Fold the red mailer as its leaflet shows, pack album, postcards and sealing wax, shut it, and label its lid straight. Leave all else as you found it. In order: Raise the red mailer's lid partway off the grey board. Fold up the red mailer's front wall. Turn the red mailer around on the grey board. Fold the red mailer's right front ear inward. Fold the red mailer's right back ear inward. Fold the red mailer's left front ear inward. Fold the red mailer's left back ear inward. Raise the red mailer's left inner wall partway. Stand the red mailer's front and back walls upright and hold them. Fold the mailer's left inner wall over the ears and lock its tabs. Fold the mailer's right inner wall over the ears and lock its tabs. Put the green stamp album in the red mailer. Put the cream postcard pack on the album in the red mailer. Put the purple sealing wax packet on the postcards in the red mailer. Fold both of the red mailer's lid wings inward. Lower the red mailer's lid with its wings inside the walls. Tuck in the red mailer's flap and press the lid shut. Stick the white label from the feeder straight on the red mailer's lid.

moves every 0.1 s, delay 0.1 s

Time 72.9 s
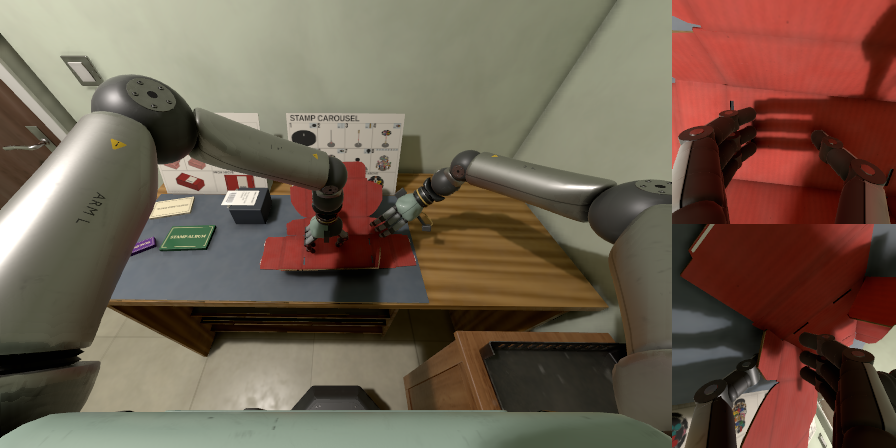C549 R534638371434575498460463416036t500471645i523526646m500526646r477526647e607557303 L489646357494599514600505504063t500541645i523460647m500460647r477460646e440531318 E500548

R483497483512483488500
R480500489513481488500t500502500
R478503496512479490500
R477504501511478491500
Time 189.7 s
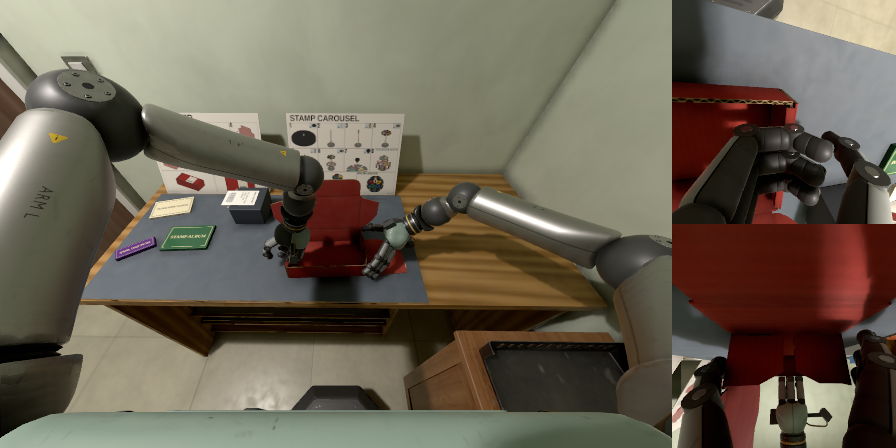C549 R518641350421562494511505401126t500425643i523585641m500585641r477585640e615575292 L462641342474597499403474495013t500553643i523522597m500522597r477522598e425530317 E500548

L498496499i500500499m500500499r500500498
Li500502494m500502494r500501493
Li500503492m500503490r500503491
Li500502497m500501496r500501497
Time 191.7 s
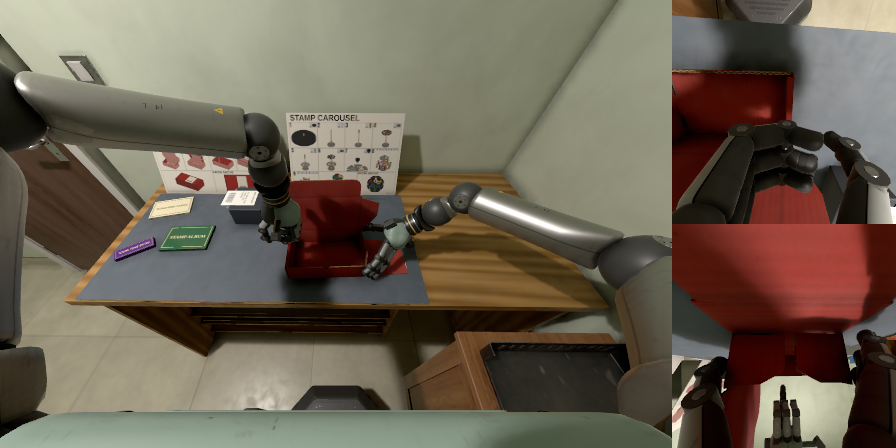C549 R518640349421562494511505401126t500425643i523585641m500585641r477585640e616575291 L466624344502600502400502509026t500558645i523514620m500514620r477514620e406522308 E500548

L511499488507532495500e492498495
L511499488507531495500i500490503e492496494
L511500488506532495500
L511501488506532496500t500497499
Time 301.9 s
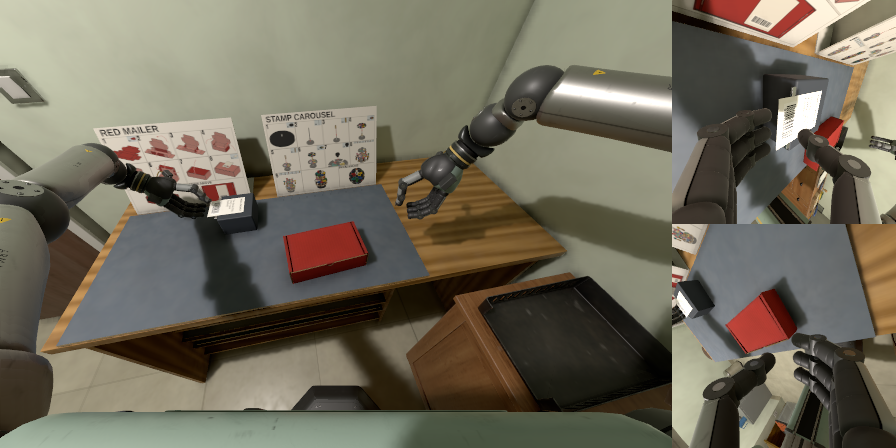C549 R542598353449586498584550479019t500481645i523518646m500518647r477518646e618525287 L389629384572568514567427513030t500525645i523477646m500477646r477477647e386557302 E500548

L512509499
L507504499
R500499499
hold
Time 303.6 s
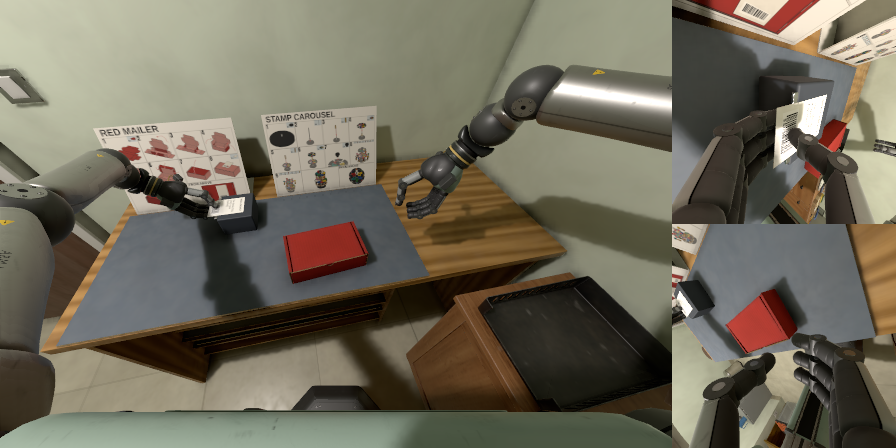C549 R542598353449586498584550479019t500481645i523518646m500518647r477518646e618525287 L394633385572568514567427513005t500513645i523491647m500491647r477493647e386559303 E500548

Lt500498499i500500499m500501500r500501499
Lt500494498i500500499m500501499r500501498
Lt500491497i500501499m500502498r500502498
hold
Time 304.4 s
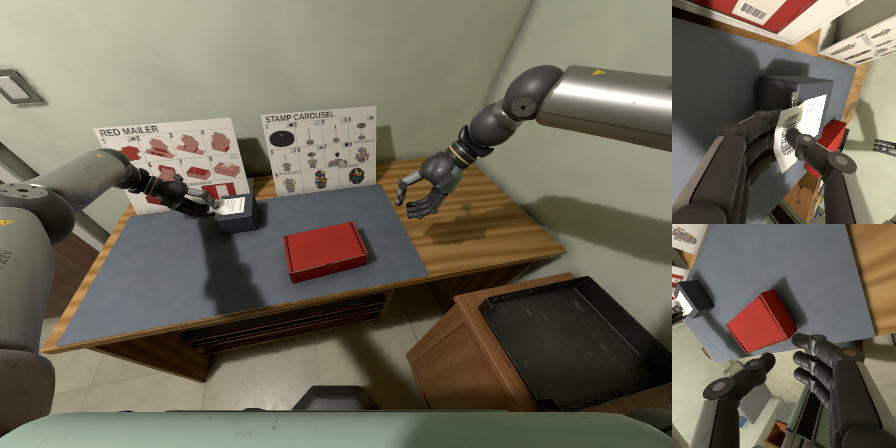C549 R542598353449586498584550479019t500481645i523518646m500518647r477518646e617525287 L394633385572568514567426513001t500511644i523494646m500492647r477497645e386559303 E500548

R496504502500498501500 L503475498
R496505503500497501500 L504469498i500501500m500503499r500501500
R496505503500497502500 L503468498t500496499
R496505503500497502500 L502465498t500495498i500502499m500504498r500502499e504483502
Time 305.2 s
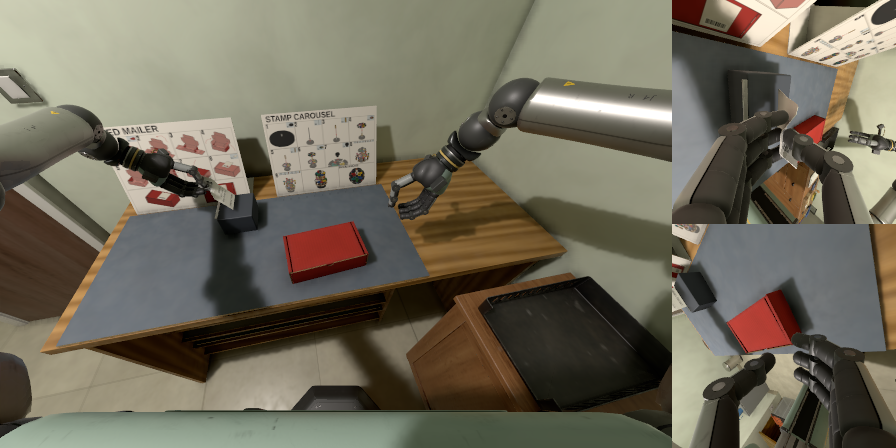C549 R538603357445583494583554485019t500481645i523518646m500518647r477518646e614528291 L397608384571568517566427515000t500507643i523496645m500492646r477499645e381542297 E500548

R497503501501498501500 L526493485499486500500i500501500m500506498r500501500
R497503501501498501500 L527496484500484500500
R497503502500498501500 L529495484501483500500
R498504503 L535496482501480500500r500501500
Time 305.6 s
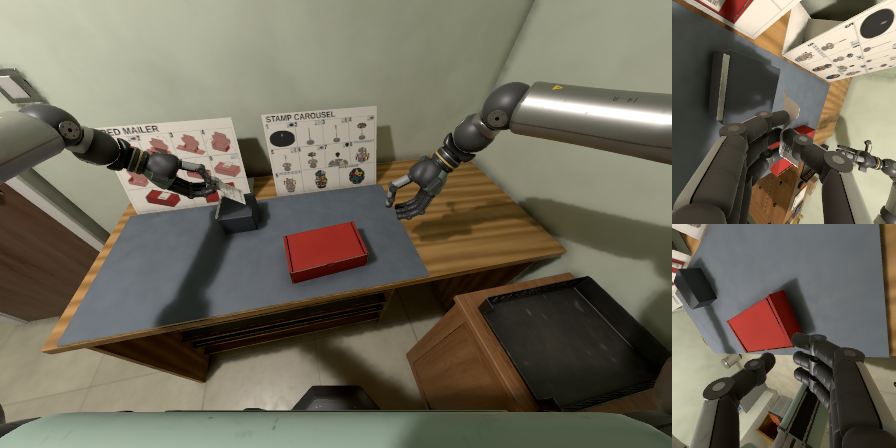C549 R537604358444583493583555488019t500481645i523518646m500518647r477518646e613528294 L407604379566568531562427530000t500507643i523497645m500493646r477499645e365545280 E500548

R498504503500498501500 L540497481501478500500
R498504503501498502500 L546497478500475500500
R497505502501498502500 L550497476500473500500
R497505503500497502500 L551497475500472499500m500506498
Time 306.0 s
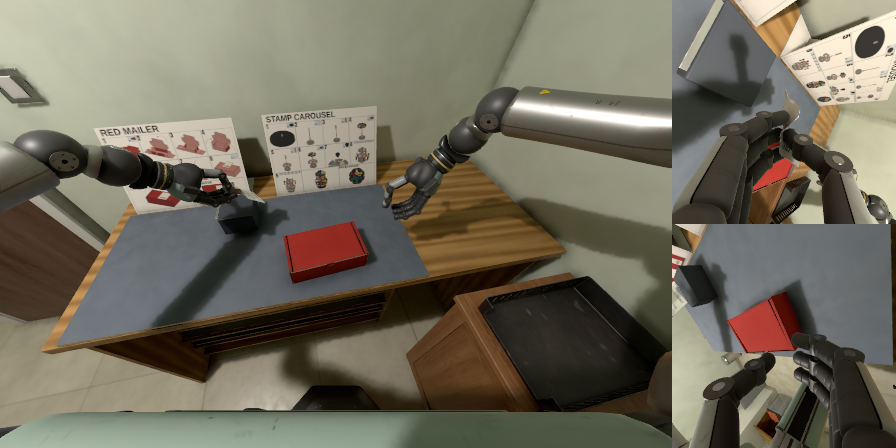C549 R535606360443582491582556491019t500481645i523518646m500518647r477518646e611530296 L425603371550568553547427549000t500507643i523497645m500493646r477500645e357550264 E500548

R496505504500497501500 L551498476500472499500
R496505504500498501500 L549501478500476500500
R496506504500498502500 L546503481501479500500
R496506503501497502500 L544505483501482500500t500495498i500501500e538486560
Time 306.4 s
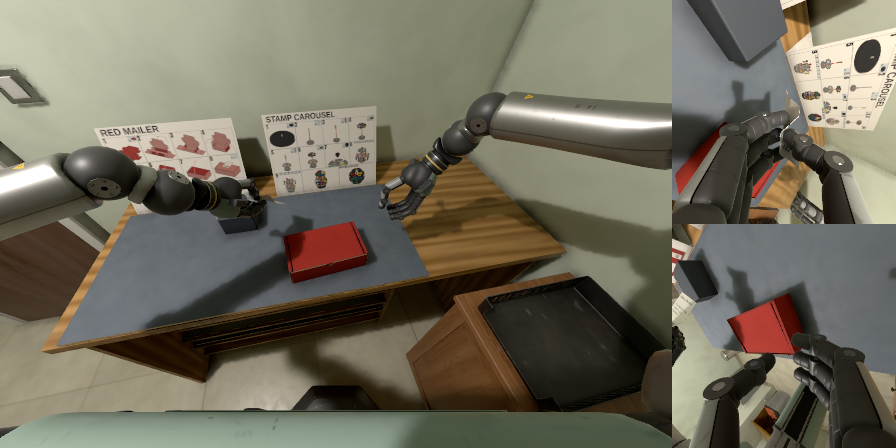C549 R533609362442580489581558494019t500481645i523518646m500518647r477518646e608531299 L446603361527568568525427563000t500507643i523497645m500493647r477500645e360549272 E500548

R496504503501497502500 L543507484500484500500
R496504503500497501500 L541507485500485500500
R497504503500498501500 L539506486500486500500e577470559
R496504502500498501500 L538505486500486500500m500507497r500501500e590452548
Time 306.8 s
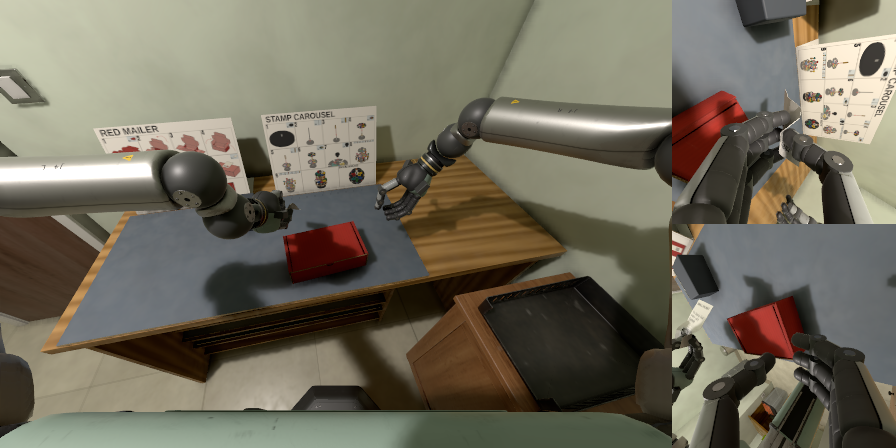C549 R531611364440579486580560498019t500481645i523518646m500518647r477518646e605532301 L464607354511567573509426567000t500507644i523497645m500493647r477500645e381543298 E500548

R497503502501498502500 L534504487500487500500e595441528
R497503502501498502500 L533505487500487500500e595447513
R496504501500498501500 L534506486500486500500e596461503
R495504502500498501500 L537507485500486500500e594473494
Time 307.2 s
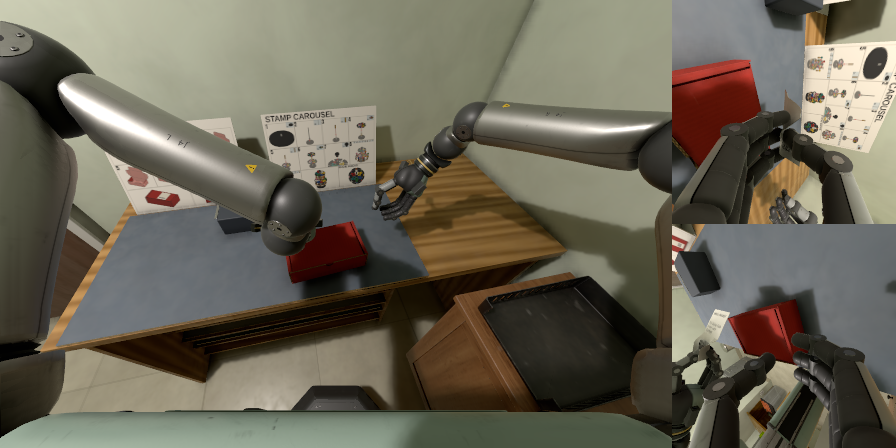C549 R530613365439578485579562500019t500481645i523518646m500518647r477518646e602534303 L477609349498567575498425567000t500507644i523498645m500493647r477501645e421520312 E500548

R494505503500497501500 L540507485499485500500e591480484
R495505504501497501500 L541508484499485500500e584486476
R496502502 L527505488500490500500e553493481
L509502494e517499493
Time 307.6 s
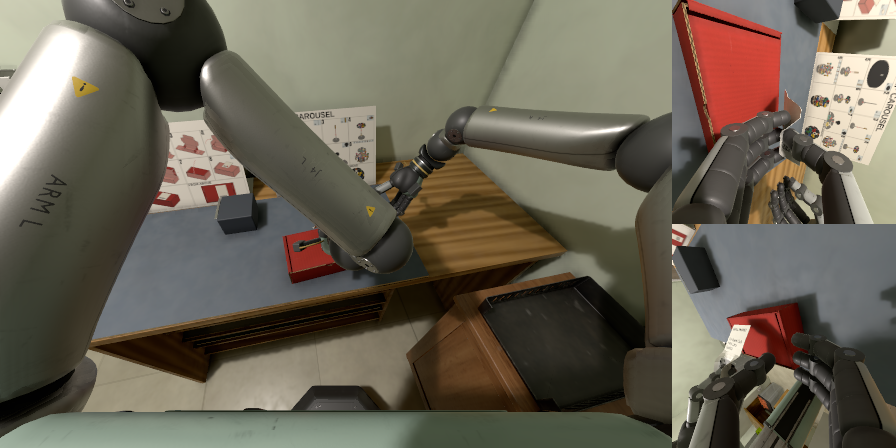C549 R527616367438577483577563504019t500481645i523518646m500518647r477518646e598535306 L495612343480567572483425565000t500507644i523498645m500493647r477501645e461510305 E500548

R497499499500500500500
hold
hold
L501499499
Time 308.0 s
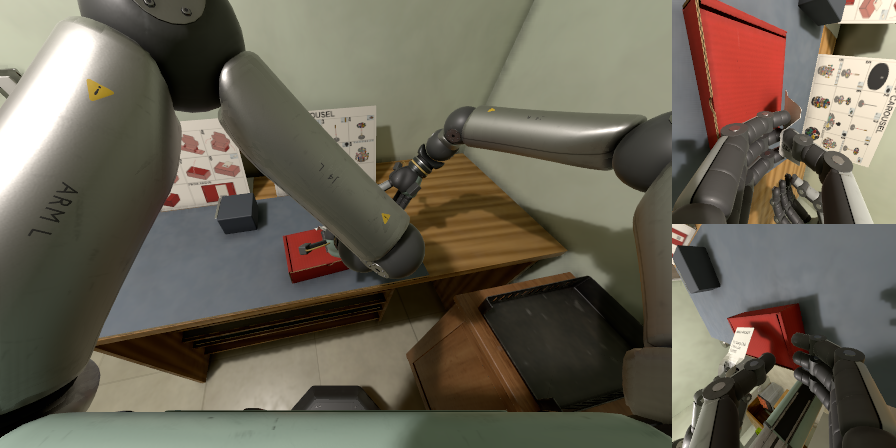C549 R527616367438577482577563504019t500481645i523518646m500518647r477518646e598536306 L496613342479567572482426564000t500507644i523498645m500493647r477501645e467509303 E500548

hold
R500498498
hold
hold
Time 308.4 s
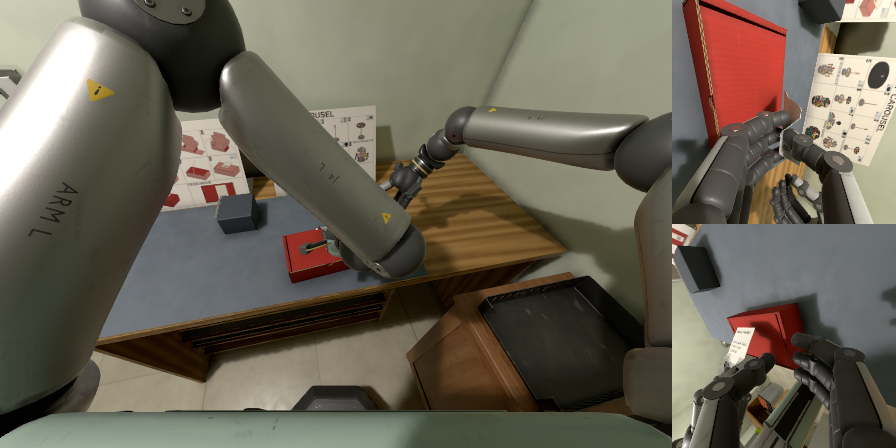C549 R527616367438577483577563504019t500481645i523518646m500518647r477518646e598536306 L496612342479567572482426564000t500507644i523498645m500493647r477501645e466509303 E500548

hold
hold
L499504500e503501500
L498508503e505501499
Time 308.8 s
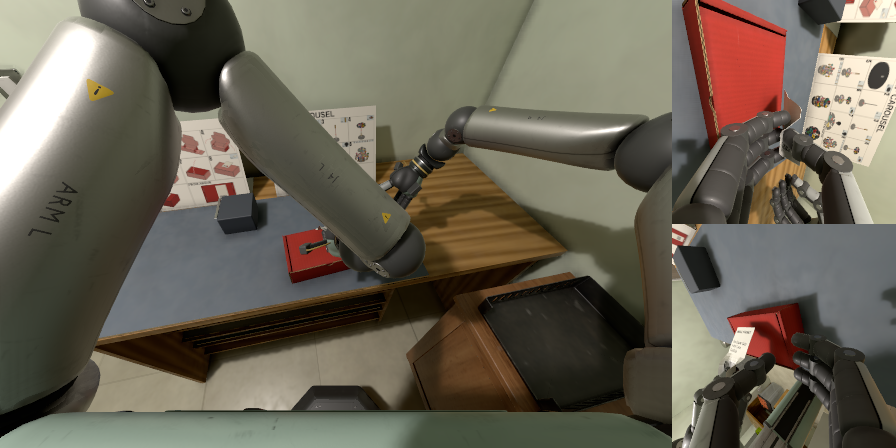C549 R527616367438577482577563504019t500481645i523518646m500518647r477518646e598536306 L496613342479567571482426564000t500507644i523498645m500493647r477501645e466509303 E500548

L497510504e506502499
L497509504e505502499
L498505502e502501500
hold
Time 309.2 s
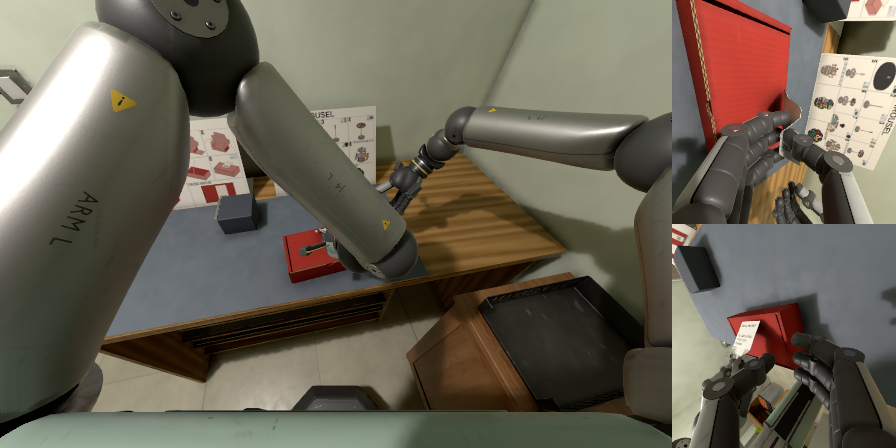C549 R527616367438577483577563504019t500481645i523518646m500518647r477518646e598536306 L495617344479567571482426564000t500507644i523498645m500493647r477501645e469510302 E500548

hold
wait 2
L498500499
L497500500
hold
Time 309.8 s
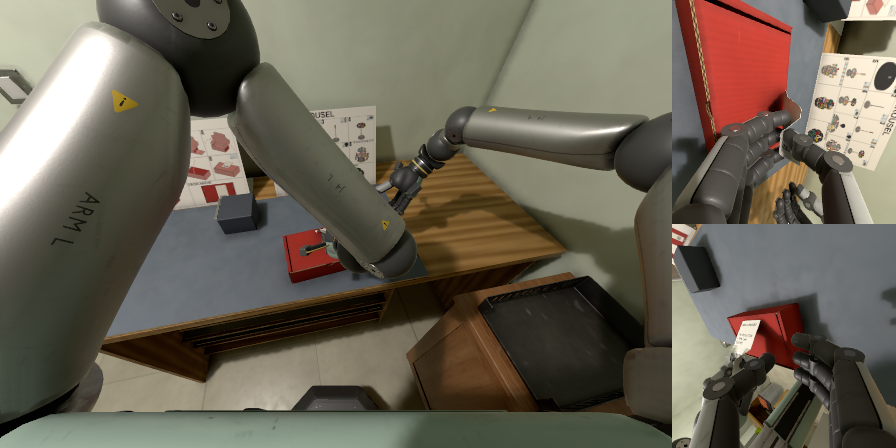C549 R527616367438577483577563504019t500481645i523518646m500518647r477518646e598536306 L495617345479567572482426564000t500507644i523498645m500493647r477501645e469510302 E500548

L498499499
hold
hold
L500503497
L501507495
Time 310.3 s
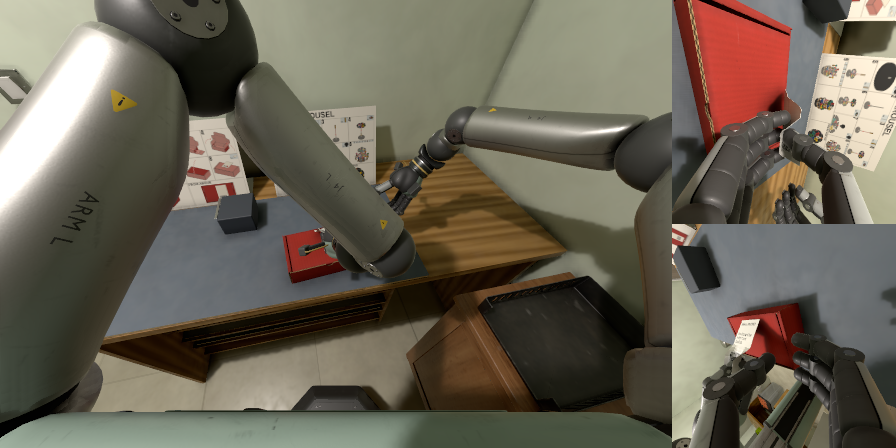C549 R527616367438577483577563504019t500481645i523518646m500518647r477518646e598536306 L495617345479567572482426564000t500507644i523498645m500493647r477501645e469510302 E500548

L501508494
L501509492499500499500
L501510492498500499500
L500511493497500499500
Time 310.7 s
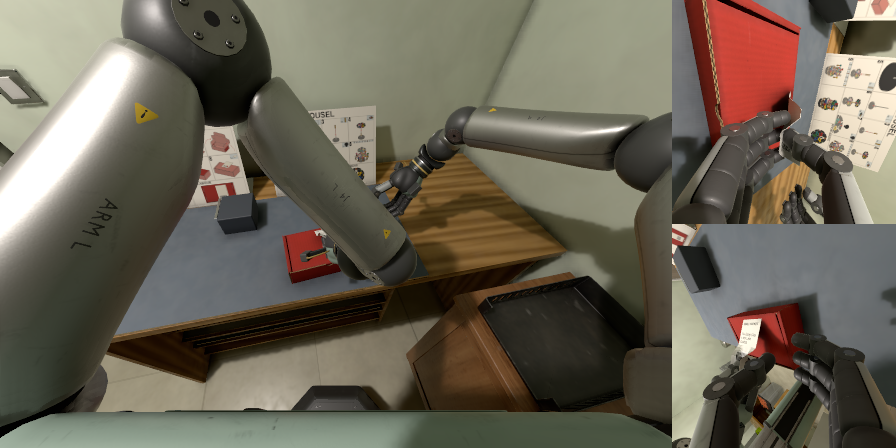C549 R527616367438577482577563504019t500481645i523518646m500518647r477518646e598536306 L495621343480567571482426565000t500507644i523498645m500493647r477501645e471512302 E500548

L500511494495500498500
L500511496494500498500
L500510497494500498500m500508497
R496500498 L500509497494500498500
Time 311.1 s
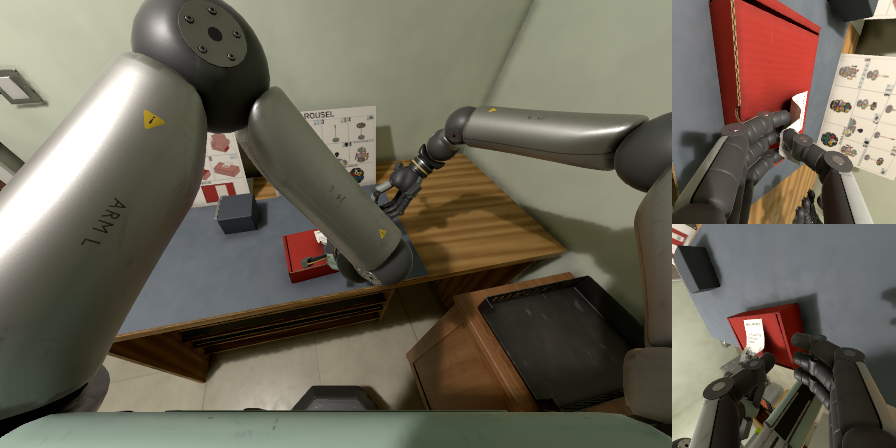C549 R527616367438577483577563504019t500481645i523518646m500518647r477518646e598536306 L496626340481572566480431570000t500507644i523498645m500493647r477501645e469515305 E500548

R481501493501498500500 L500505497
R465503488503496500500
R458504486504496500500
R456504486504496500500 L499499499499500500500
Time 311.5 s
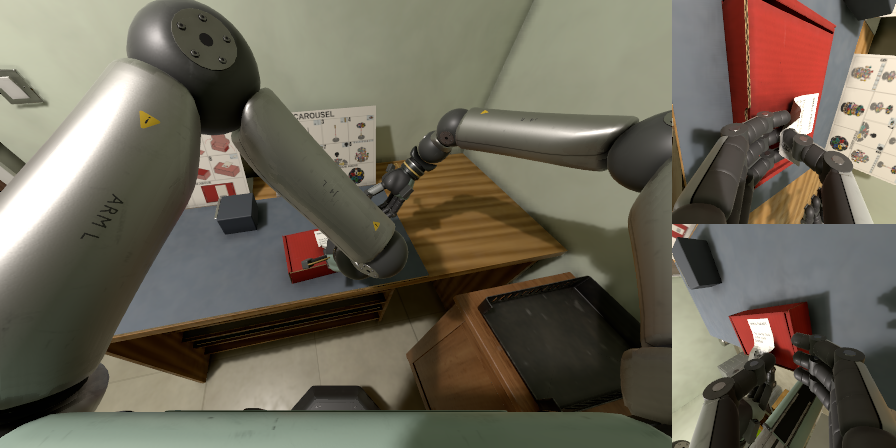C549 R520617365439577482577563508019t500481645i523518646m500518647r477518646e597536307 L496629340482576562479435573000t500507644i523498645m500493647r477501645e467516306 E500548

R457504486504495500500
R458504486504495500500
R458503487504496500500
R460504487504496500500
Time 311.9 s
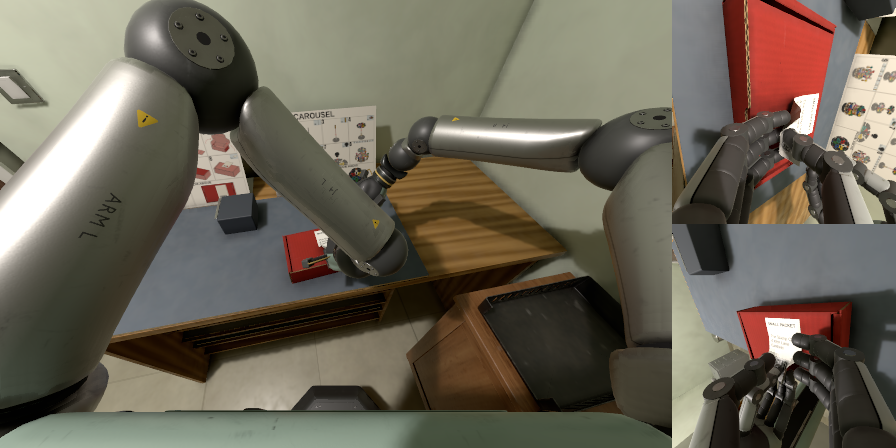C549 R501619359440578482576563517019t500481645i523518646m500518647r477518646e590538311 L496629340482577562479436574000t500507644i523498645m500493647r477501645e466516306 E500548

R473507490502497500500
R487510494501499500500
R496512498
R499513498
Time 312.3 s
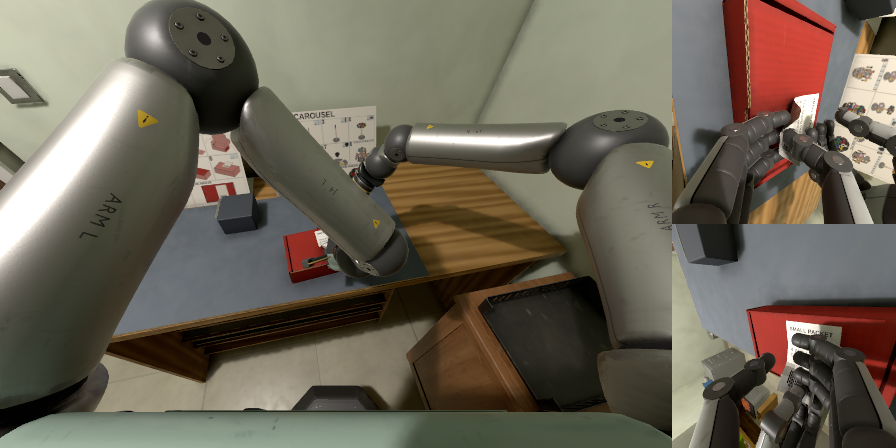C549 R489622355441579483576562522019t500481645i523518646m500518647r477518646e584540314 L497629340482577562479436574000t500507644i523498645m500493647r477501645e467516306 E500548

R499513499
R499512499
R499507499
hold
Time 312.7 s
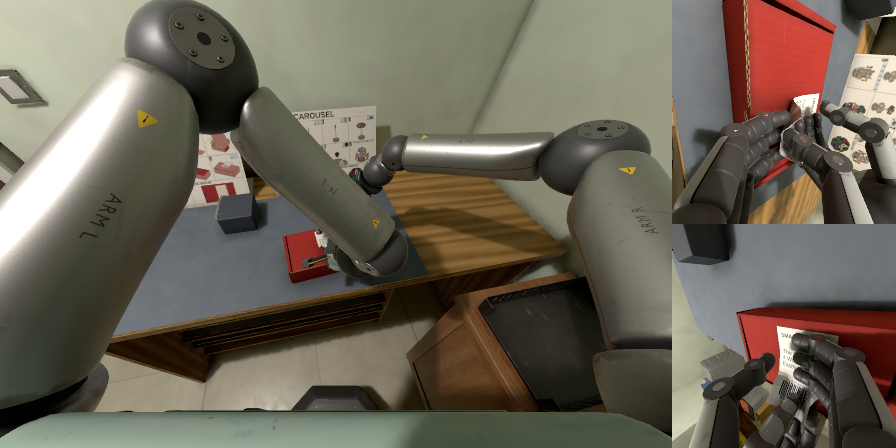C549 R489628355441579483575562522019t500481645i523518646m500518647r477517646e583543314 L497629340482577562479436574000t500507644i523498645m500493647r477501645e467516306 E500548

Rr500503502
Ri500502501
Rr500504502 Lt500497499m500506498
R499503499r500505502 Lt500499500m500502499
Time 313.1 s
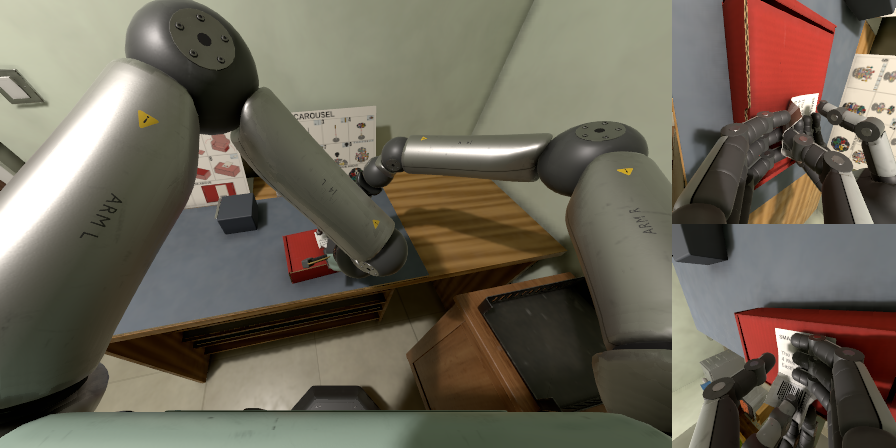C549 R489628356441579483575562522019t500481645i523517646m500517646r477515646e583543315 L496629340482577562479436574000t500507644i523498645m500493647r477501645e466516307 E500548

R499505499i500503501 Lt500501500m500499500r500499500
R499506499r500506502 Li500499500
R499508498i500504502m500502501r500507502 Lt500501500i500498500r500498500
Ri500505502m500503501r500508502 Lt500502500m500500499r500498500
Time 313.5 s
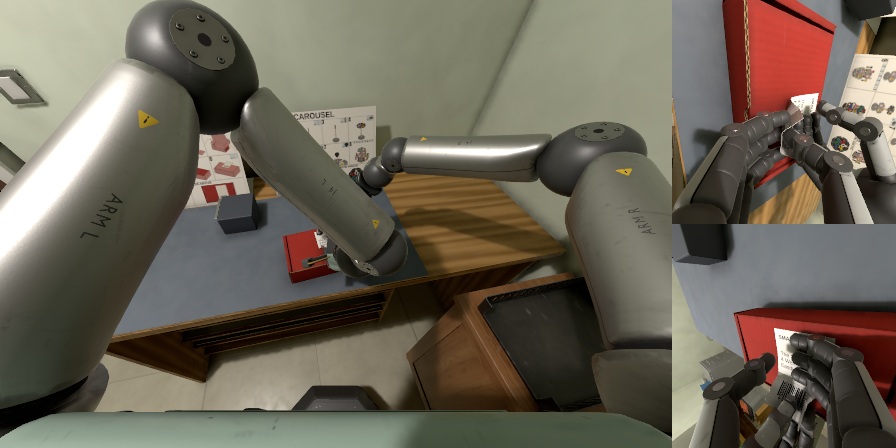C549 R489629356441579483575562522017t500481645i523515646m500516646r477515646e583544315 L496629340482577562479436574000t500508644i523497645m500491648r477500645e466516307 E500548

Ri500507503r500509503 Lt500504500i500496500m500498499r500496500
Rm500505502r500510503 Lt500508501i500492501m500494499r500490501
R499507498499499500500i500508503m500506502r500511503 Lt500511500i500488501m500490498r500485501
Ri500509503r500511503 Lt500510501i500488501m500490498r500486501
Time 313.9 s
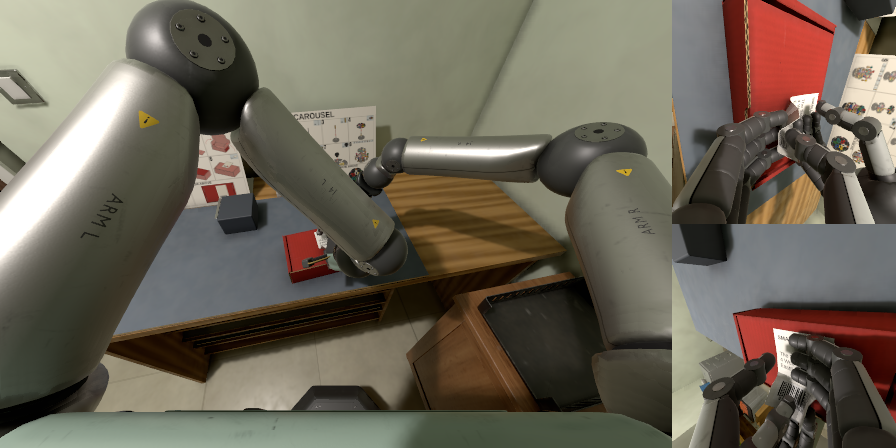C549 R489629356441579483576562522017t500481645i523514645m500515646r477514646e583544315 L496629340482577562479436574006t500511644i523493645m500487648r477496645e466516307 E500548

Ri500510503m500507502r500512503 Lt500506501m500492498
Rr500513503 Lr500495501
Ri500511503m500508502 L500498496
R499507498i500512503r500514503 L501498492t500501500m500499499
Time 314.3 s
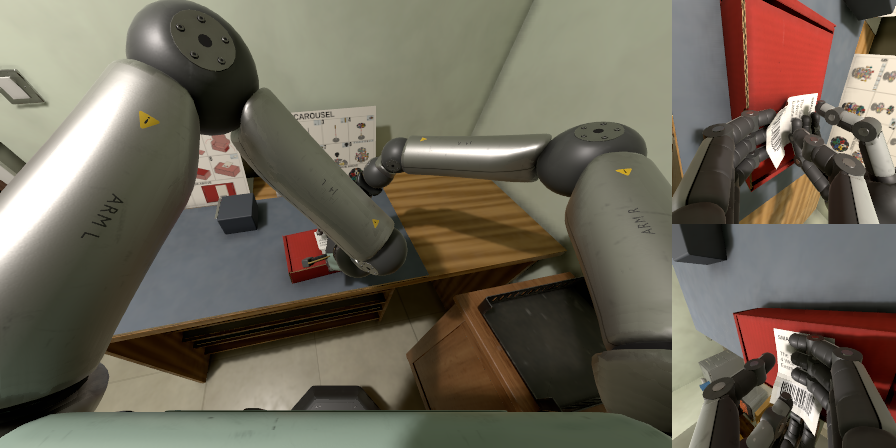C549 R489629356441579483575562523017t500481645i523515646m500516646r477515646e583544315 L496629341482576562479436574024t500520645i523482646m500478646r477482646e466516307 E500548

L502498488m500500499
Ri500512504m500508503r500514504 L503498484m500500499
Ri500513504r500514504 L503495482498500499500m500500499
Rr500514504 L499490482495500498500
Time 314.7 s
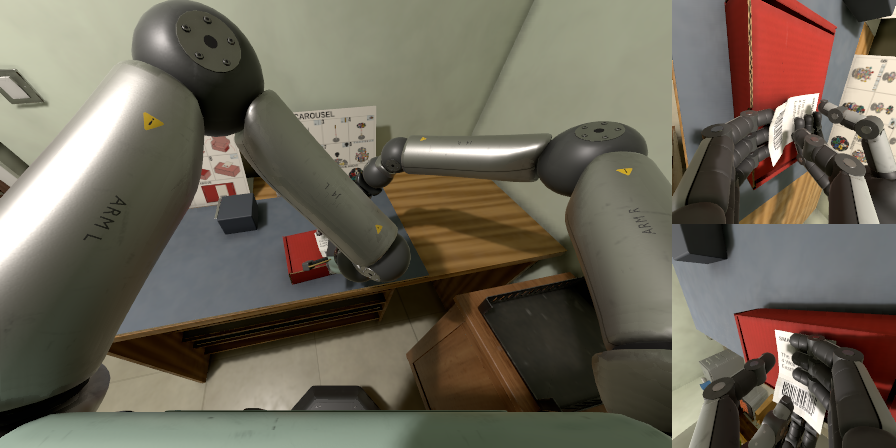C549 R489629355441579482575562523018t500481645i523516646m500517646r477516646e583543315 L497629338482576562479435573023t500520645i523481646m500480647r477482647e468516306 E500548

Rm500509502r500514503 L493484482491500497500e473481500
Ri500513503 L486477481486500496500m500500498e454475500
Ri500514503m500509502 L479473484483500495500m500501500e438475499
Ri500513503 L474474487484500493500
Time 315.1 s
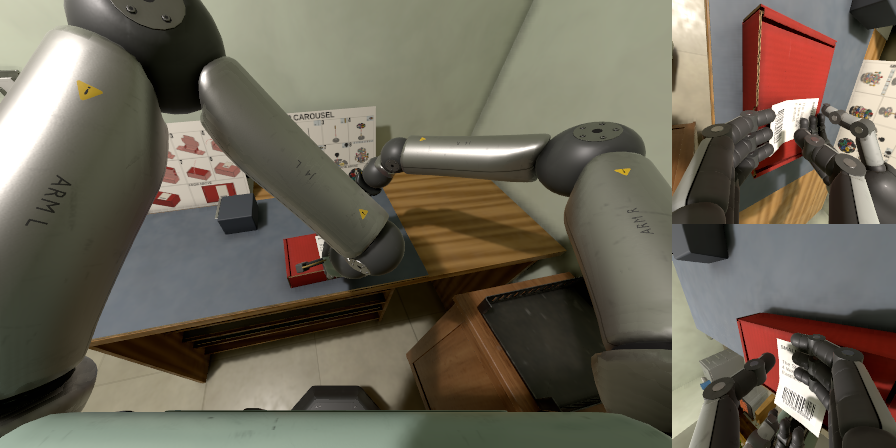C549 R488629356441579483575562523018t500481645i523517646m500517646r477518647e582544316 L494623331485584552477445581023t500521645i523481646m500479646r477482647e457509307 E500548

Ri500513503 L469477489487501492500
Rm500509503 L460482492492503490500m500501501
L453486494497504488500e407500479
Ri500514504 L452488495499504487500e410504467
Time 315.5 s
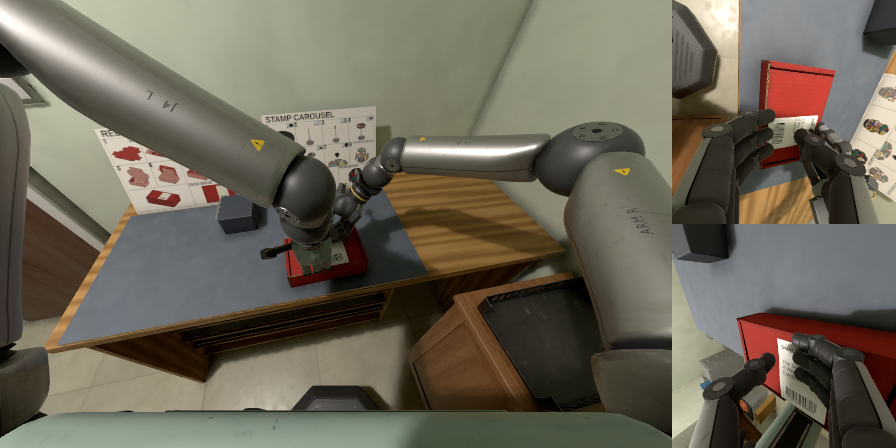C549 R489628356441578482575562523019t500481645i523517646m500518646r477519647e583544316 L481613326497593536473464590022t500521645i523481646m500480646r477482647e424503304 E500548

Rr500512503 L454488495499503488500e410513459
L457489496499503489500e415525454
Ri500514503m500509502 L458490496499504489500e420535446
L464491496499503490500
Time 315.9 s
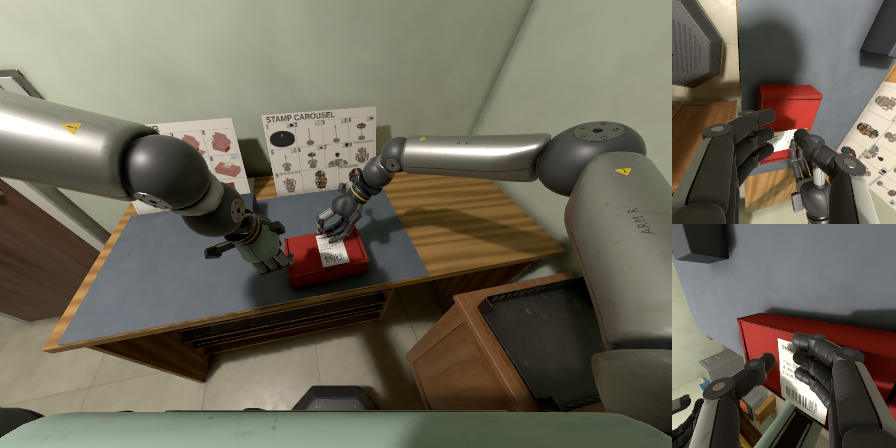C549 R489628356441579483575562523019t500481645i523518647m500518647r477519647e583544316 L462608324516592535472470591022t500521645i523481646m500481647r477482647e385508287 E500548

Rr500511502 L480495498499501494500
Rr500510502
L502500502500500501500
Rr500509502
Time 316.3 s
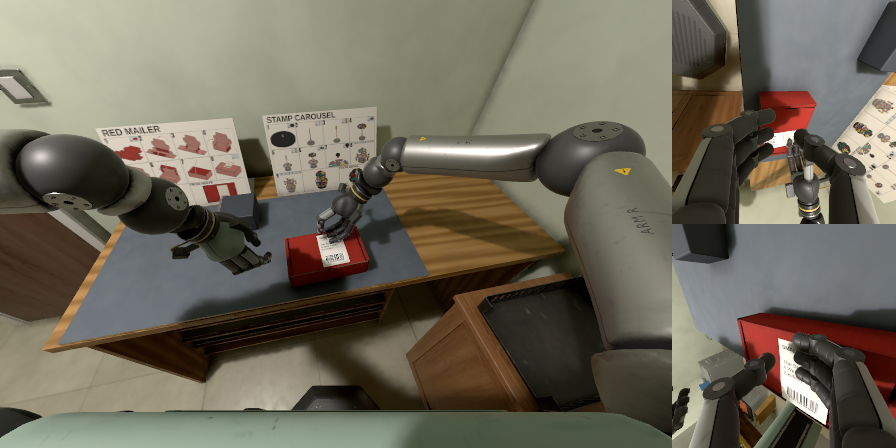C549 R490628356441579483576561523020t500481645i523519647m500519647r477520647e584544316 L453606323527590533472474593022t500521645i523481646m500481647r477482647e368519273 E500548

R502507501m500508502
R501499501
R499492497500501500500r500509502
R490493486500502500500i500511502r500506501
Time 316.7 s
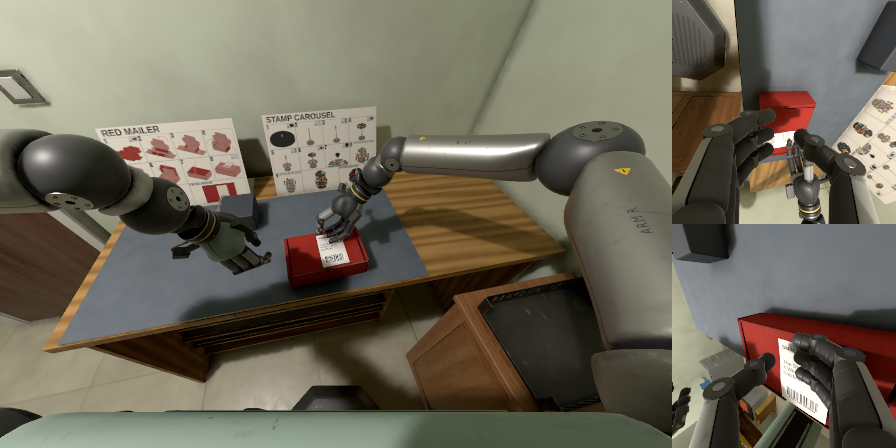C549 R489628356441579482576562523022t500481645i523520647m500521647r477522648e583543316 L452606323526591533473474593022t500521645i523481646m500481647r477482647e368519273 E500548

R485498478500503500500i500506501m500497499r500497500
R490504483i500501500m500493498r500492498
R497508493i500498500r500491498
R500511498i500498500
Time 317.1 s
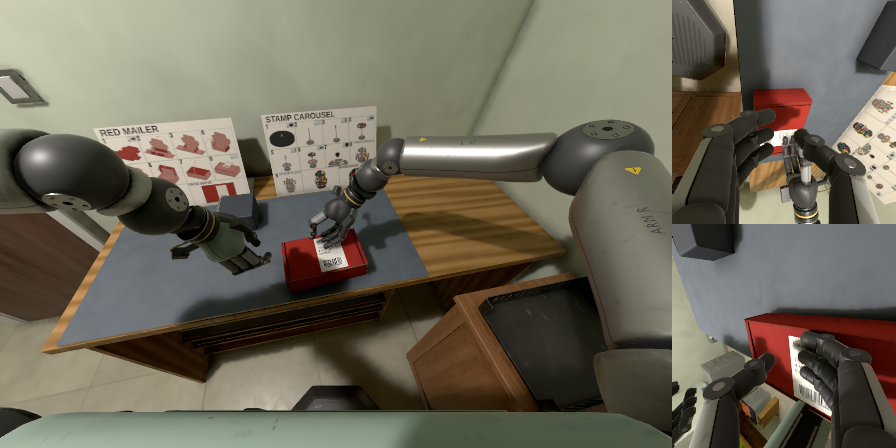C549 R484627350441579485576561521024t500481645i523527649m500522648r477524648e585543314 L452606322526591533473474593022t500521645i523481646m500481647r477482647e368519272 E500548

R500512499i500499500
R500510498i500502501m500499500
R499505498
R498496498
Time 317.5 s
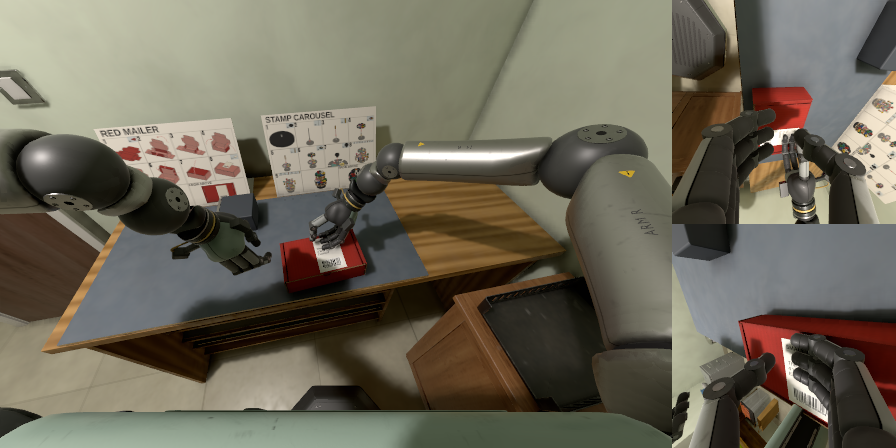C549 R484629350441579486576561521017t500481645i523516645m500516645r477516646e584544315 L452606323526591533473474593022t500521645i523481646m500481647r477482647e368519272 E500548

R501490498i500507503m500503502r500502501
R513491502
R525494505i500499500m500501500
R530498506i500497499
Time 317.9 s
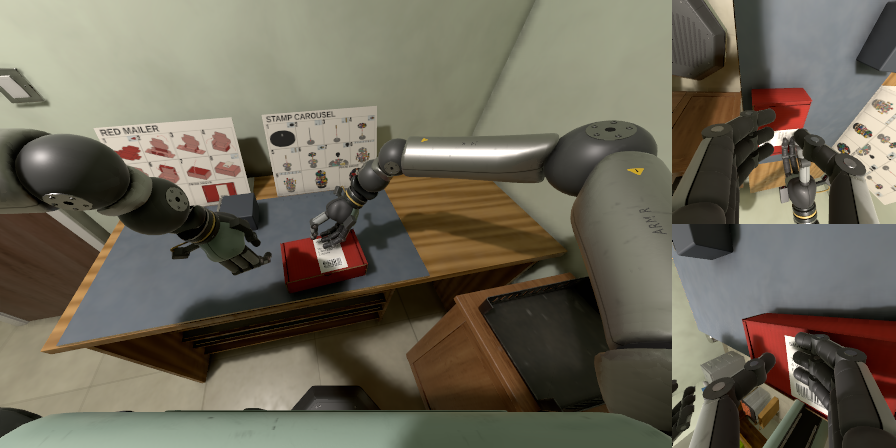C549 R487626350441579484577561520020t500481645i523522648m500518647r477518647e587543313 L453606322526591533473474593022t500521645i523481646m500481647r477482647e369519271 E500548

R525501505i500496498m500500499
R514505503
R504508500
R500510499
